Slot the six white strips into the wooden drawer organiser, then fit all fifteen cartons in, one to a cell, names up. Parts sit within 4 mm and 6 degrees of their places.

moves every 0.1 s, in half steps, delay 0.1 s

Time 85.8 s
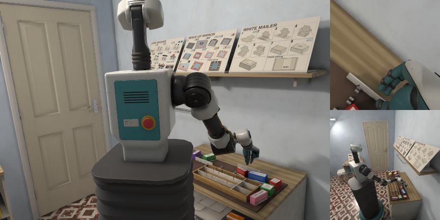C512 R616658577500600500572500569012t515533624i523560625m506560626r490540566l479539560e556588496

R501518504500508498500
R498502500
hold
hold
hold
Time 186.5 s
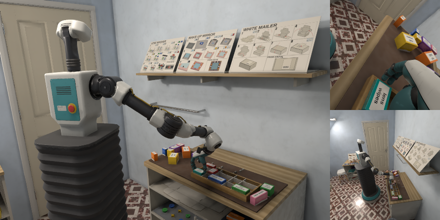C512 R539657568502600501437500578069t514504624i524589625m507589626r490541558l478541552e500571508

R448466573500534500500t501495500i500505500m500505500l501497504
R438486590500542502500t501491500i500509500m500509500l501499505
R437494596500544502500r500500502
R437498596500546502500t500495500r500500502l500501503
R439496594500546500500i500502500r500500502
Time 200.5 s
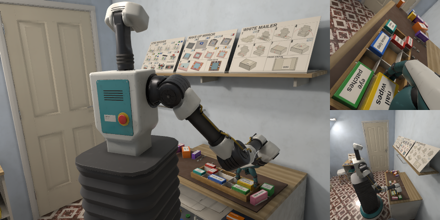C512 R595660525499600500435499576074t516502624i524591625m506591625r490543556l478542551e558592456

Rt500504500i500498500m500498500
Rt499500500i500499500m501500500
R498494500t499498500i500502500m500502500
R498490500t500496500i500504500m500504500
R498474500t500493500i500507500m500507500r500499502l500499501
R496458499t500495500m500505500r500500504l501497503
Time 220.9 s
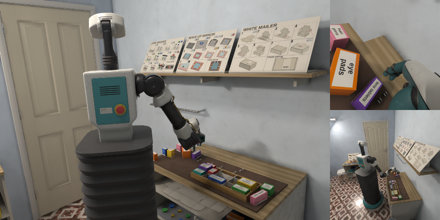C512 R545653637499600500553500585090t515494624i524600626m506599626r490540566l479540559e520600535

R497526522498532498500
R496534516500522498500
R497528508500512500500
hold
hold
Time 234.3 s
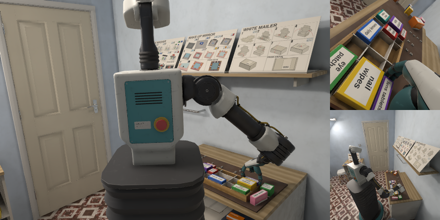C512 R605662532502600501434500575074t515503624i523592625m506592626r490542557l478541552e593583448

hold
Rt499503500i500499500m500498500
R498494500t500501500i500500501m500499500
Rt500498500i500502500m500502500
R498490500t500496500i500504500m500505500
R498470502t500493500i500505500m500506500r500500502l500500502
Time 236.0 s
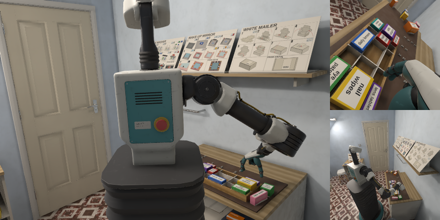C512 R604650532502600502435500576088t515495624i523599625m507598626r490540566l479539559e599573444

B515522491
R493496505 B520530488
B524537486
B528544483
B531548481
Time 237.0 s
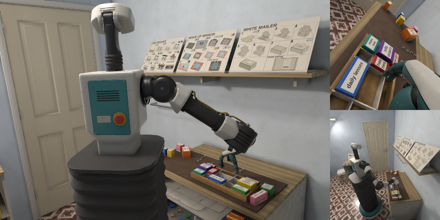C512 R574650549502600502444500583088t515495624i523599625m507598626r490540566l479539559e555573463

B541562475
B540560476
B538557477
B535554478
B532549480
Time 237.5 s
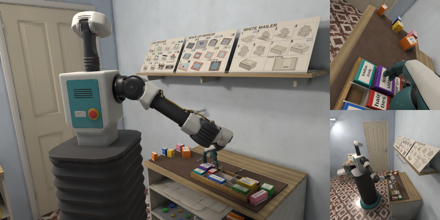C512 R551650565502600501452500588088t515495624i523599625m507598626r490540566l479539559e527574479

B529544482
B526539484
B521532487
B516525490
B511517493
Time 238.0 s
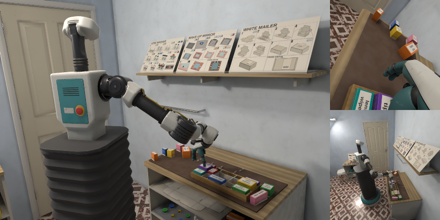C512 R539650575502600501457500590088t515495624i523599625m507598626r490540566l479539559e510574490

B506509496
hold
hold
hold
hold
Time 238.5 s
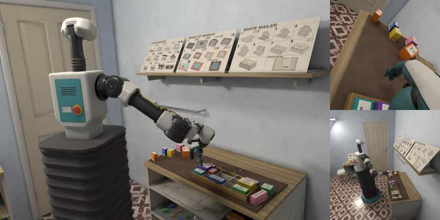C512 R538651575502600501457500590088t515495624i523599625m507598626r490540566l479539559e508574492

hold
R484496526500510500500t500512500i500488500m500489500
R472498552500522500500
R458498579500534500500t500511500i500489500m500489500
R452498590500540500500t500510500i500489500m500488500
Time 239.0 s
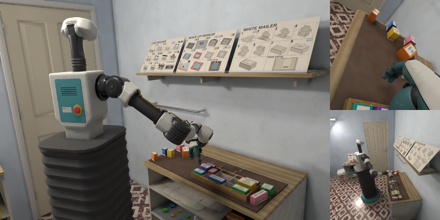C512 R534651581502600501465500594067t515506625i523588626m507589626r490540566l479539559e504580494

R447496597500544500500t500503500i500499500m500498500
R444498601500546500500t501506500i500498500m500497499r500500498l500500498
R444498601500546500500t500503500i500497500m500497500r500500501l500500501
R446498601500544500500m500495500r500500501l500500501
R446498599500544498500i500499500m500499500
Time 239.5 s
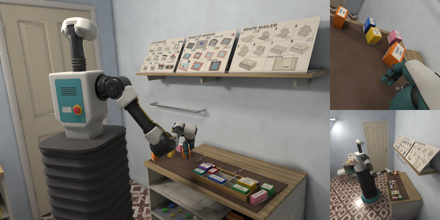C512 R523651604501600500500500600052t515514625i523581626m506581625r490540566l479539559e484600512

R446498599500544498500t500506499i500498499m500497499r500501498l500500499
R446500599500546500500t500502500m500498500r500500499l501500500
R446500599500544500500t501505499i500495499m500496499r500500498l501500498
R446500599500544500500t500498500i500500501m500501500r500500501l500500501
R447500597500544498500
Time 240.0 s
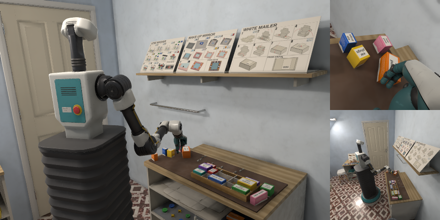C512 R511651627500600499536501593043t515518624i523576625m506576625r490540565l479539559e462605538

R447500595500544498500l500500501
R450506589500540498500
R459516573500532498500
R470526552500524498500
R484520526
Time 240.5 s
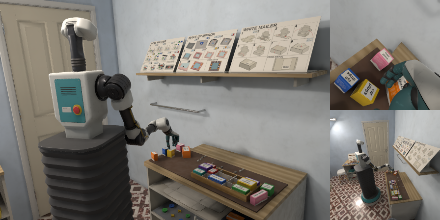C512 R500653648500600499563501578047t515516624i523578626m507579625r490540566l479539560e451598558

R493508509502506500500
hold
hold
hold
hold
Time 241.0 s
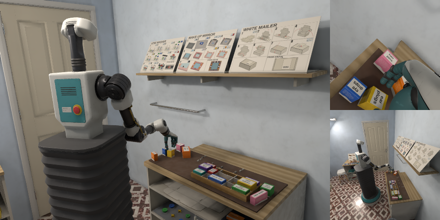C512 R499655650500600500566500575047t515516624i523578626m507579625r490540566l479539560e451597559

hold
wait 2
R499506496500498500500
R499516496
R499524496
R498520498t500505500i500494499m500496500
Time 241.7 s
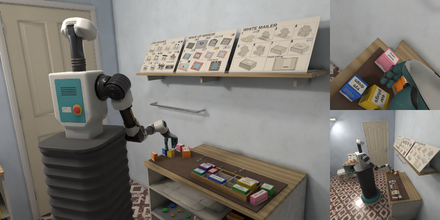C512 R499658650500600500565500576047t515516624i523578626m507579625r490540566l479539560e451597559

R498512498
R498506500t500505500i500494499m500496500
Rt500504500i500496500m500496500
Rt500504500i500496500m500496500
Rm500496500
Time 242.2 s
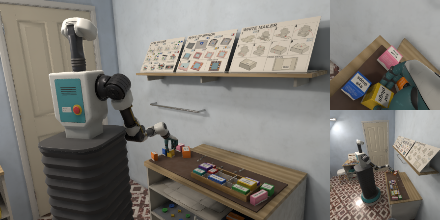C512 R499661650500600500565500576034t515522624i523570625m506572625r490540566l479539560e451597560

Rt500499500i500501500m500496500
Rm500496500
R498490498t500502500i500499500m500501500
R499466496t501508499i500497500m500499500r500500499l500500498
R501436492500496498500t501509498m500499499r500500497l501500497
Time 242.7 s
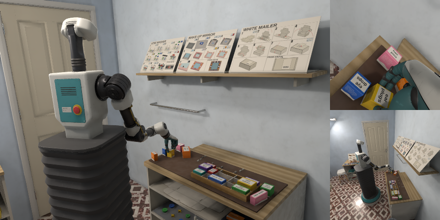C512 R499659650500600500566500576033t515522624i524570625m507571625r490540566l479539559e451597559

R510410475500488498500t500507499i500496500m500497499
R522406451500480498500i500495499m500496499r500500497l501501497
R538428425500470498500r500500497
R544460408500460498500l500500498
R552484399501456496500t501507499i499497499r500500497l500500498
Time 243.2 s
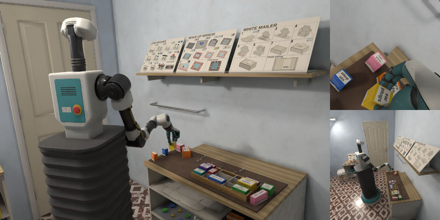C512 R506642638502600501551498586031t515523624i524569625m507570625r490540561l479540555e456603546

R552492399501454496500
R552496399500456498500
R550496398500454498500r500501499l500501499
R550498398502456498500
R552496399502456498500
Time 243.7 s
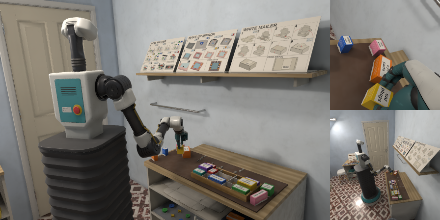C512 R518642614504600503517496599031t515523624i523569625m507570625r490541559l479540553e477603518

R552496399502456498500r499501499
R552496399502456498500
R552498399502456500500
R554498399502456500500
R553496403502458500500
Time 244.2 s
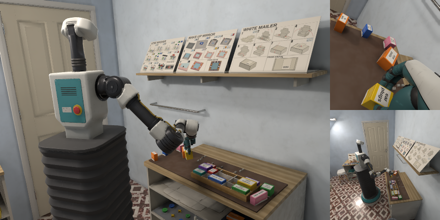C512 R530642590504600506481494598031t515523624i523569625m507570625r490542558l478541553e503580492

R553496407502460498500
R550496409504462501500
R552496409504462501500
R552496409504462501500
R552498411502460498500
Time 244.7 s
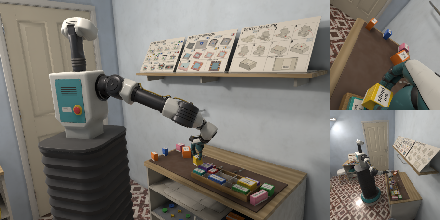C512 R541642568502599510451492587031t515523624i523569625m507570625r490542558l478541553e518553487

R547506420502464500500
R536518435502472500500
R521520457502484500500
R509510479500492500500
hold
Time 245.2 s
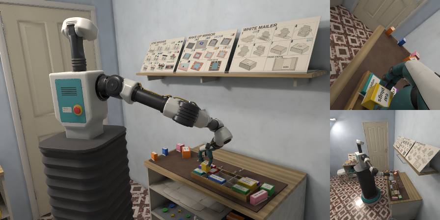C512 R549645555500599513434490575031t515523624i523569625m507570625r490542558l478541553e517556489

R498496502
hold
hold
hold
R498500500498500500500
R500504500498500502500
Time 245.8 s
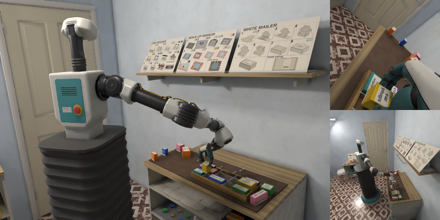C512 R549646555500599512434491575031t515523624i523569625m507570625r490542558l478541553e517557489

R500508500
R500508502497502504500
R498510500
R500508502497502504500
R500510500497500504500
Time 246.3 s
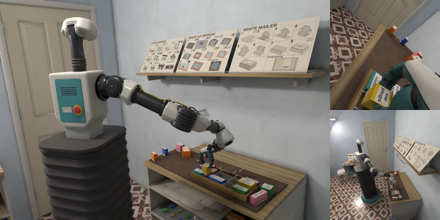C512 R549649555497599510435490575031t515523624i523569625m507570625r490542558l478541553e515563491

R500508502
R498510502497500504500
R498508502
R496508501
R496504497
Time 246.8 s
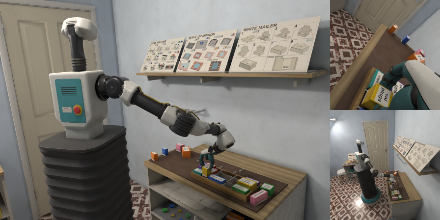C512 R549652555495599509435490575031t515523624i523569625m507570625r490542558l478541553e513568494

R497502495
R496502497496500499500
R497506504490500498500
R497506508488500498500
R498508510488500498500
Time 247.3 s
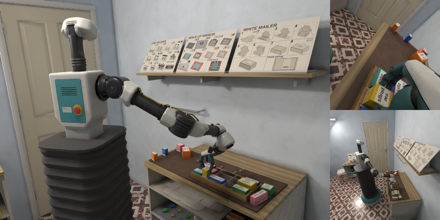C512 R549654555495600504435493576031t515523624i523569625m507570625r490542558l478541553e512570496

R497508508488500500500
R497508508488500500500
R497508506490500498500
R497508504
R498508502
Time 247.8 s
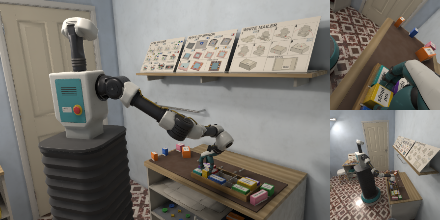C512 R549656556495600497435500576031t515523624i523569625m507570625r490542558l478541553e510574501

R498508500
R498506500
hold
hold
Rt499507499i500497500
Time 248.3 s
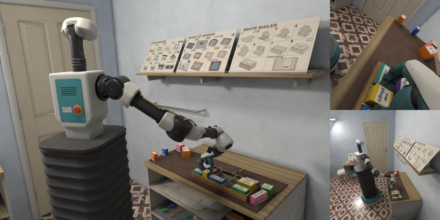C512 R549658556495600497435500576031t515523624i523569625m507570625r490542558l478541553e510576502

hold
hold
hold
hold
R496496501
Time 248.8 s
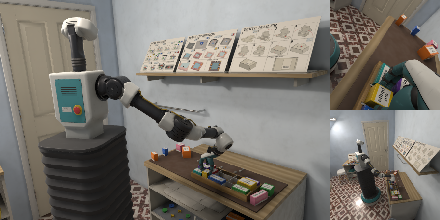C512 R549658556495600497435500576031t514523625i524569626m507570625r490542558l478541553e510576502

hold
Rt501507498
hold
hold
hold
R498494500t501505500
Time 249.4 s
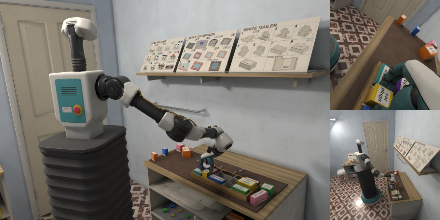C512 R549658557495600497435500576031t515523624i524569626m507570625r490542558l478541553e510576502

Rt500502500i500499500m500499500
R498492500t500499500i500501500m500501500
R496490499t500497500i500503500m500503500
R496476499t500495500i500505500m500505500
R496462501t500494500i500507500m500506500r500499502l500499502
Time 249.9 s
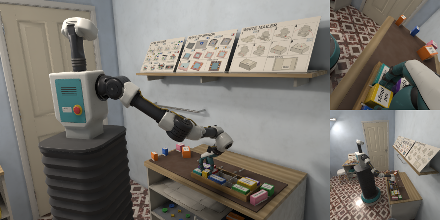C512 R549656556496600497435500576040t515519624i524573626m507574625r490542558l478541553e510575501

R498454502t500497500i500505500r500498503l501498503
R496460501r500499506l501498503
R496472499l501499503
hold
Rr500500502l500500502
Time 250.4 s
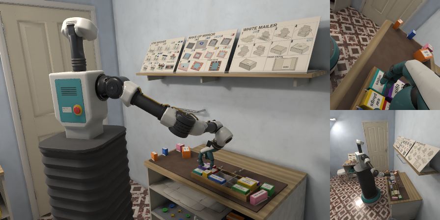C512 R549650557496600497435500576045t514517624i524577626m507577626r490540565l479539558e513569496

Rr500500502
Rl500500501
Rl500501501 B502501504
B507503515
B513507532
B520511548
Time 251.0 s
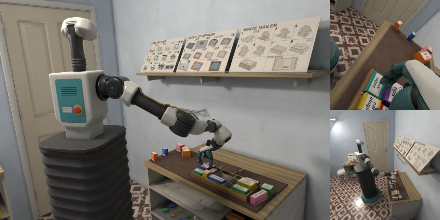C512 R547650565496600497432499573045t514517624i524577626m507577626r490540566l478539559e514569504

B525515561
B528517569
B530518573
B529517571
B526515563
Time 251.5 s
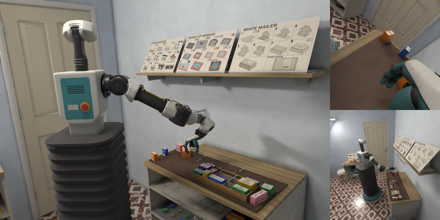C512 R527650620497600495415500553045t514517624i524577626m507577626r490540566l478539559e512569547

B521512553
B515508537
B508504520
hold
hold
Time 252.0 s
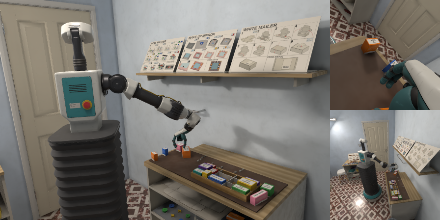C512 R516650638497600495411500545045t514517624i524577626m507577626r490540566l478539559e507569568

hold
R496496501
hold
hold
hold
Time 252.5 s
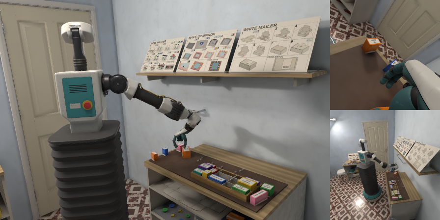C512 R517650637497600495411500545045t514517624i524577626m507577626r490540566l478539559e507569568

hold
R494496501500502500500t501499500i500501500m500501500
R471496516502510498500
R446498534502520498500
R421500553505530497500t500499500
